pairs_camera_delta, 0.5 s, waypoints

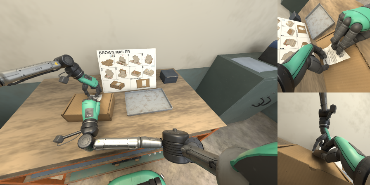R -264 53 508, -30 -19 94, 0 -98 -20, 0, tips 14 42 124, 23 51 125, 6 51 125, -10 43 56, -22 42 50. L -285 14 568, -26 72 64, -93 -1 -36, 24, tips 15 -27 125, 23 -64 125, 6 -66 125, -10 -40 66, -22 -39 59. Base. Head -12 37. Camera 508, 3 -72 -70

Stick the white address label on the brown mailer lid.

R: position x=-1 y=+0 z=+1 rotation rx=-0.1 ry=+0.0 rz=+0.0 grip=+1 thumb thumb_x=+0 thumb_y=-4 thumb_z=+0 index index_x=+0 index_y=+4 index_z=+0 middle middle_x=+0 middle_y=+4 middle_z=+0 ring ring_x=+0 ring_y=+0 ring_z=+0 little little_x=+0 little_y=+0 little_z=+0 | L: position x=-1 y=+5 z=+5 rotation rx=-0.6 ry=-0.3 rz=+0.4 grip=+11 thumb thumb_x=+0 thumb_y=+1 thumb_z=+0 index index_x=+3 index_y=-15 index_z=+2 middle middle_x=+0 middle_y=-7 middle_z=+2 ring ring_x=+0 ring_y=+0 ring_z=-1 little little_x=+0 little_y=+0 little_z=+0 | base forward=+0 left=+0 turn_left=+0.0
